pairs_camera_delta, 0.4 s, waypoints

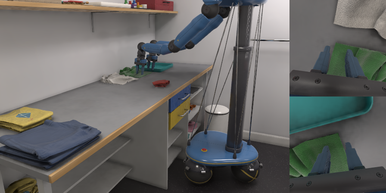R 53 -260 2329, -12 94 31, 84 27 -48, 37. L -43 -204 2156, -9 93 37, -91 -22 35, 37. Base. Camera 1273, -2 -96 -29

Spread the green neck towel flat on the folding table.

R: position x=-4 y=+20 z=+14 rotation rx=+0.4 ry=-3.3 rz=-5.9 | L: position x=-2 y=+17 z=+14 rotation rx=-3.1 ry=+4.4 rz=-1.1 | base forward=+0 left=+0 turn_left=+0.0
